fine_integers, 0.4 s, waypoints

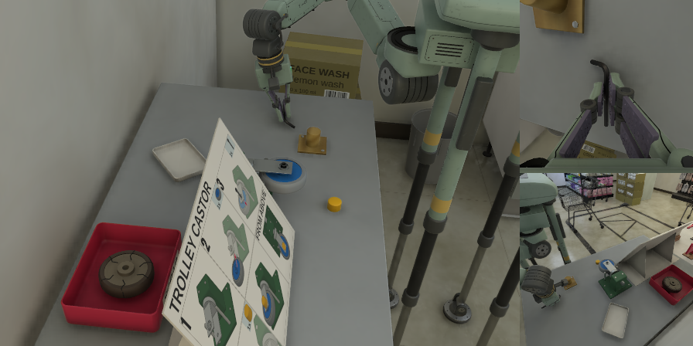R 516 -5 849, -26 -3 -97, 95 15 -26, 6. Base. Camera 404 1234 1653, 10 -77 -63, -99 -16 3
51554,-537,84900,-19142,-22450,2929,586,0,0,0

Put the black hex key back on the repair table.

51342,-600,83948,-20269,-23786,234,1,-14,23,-1
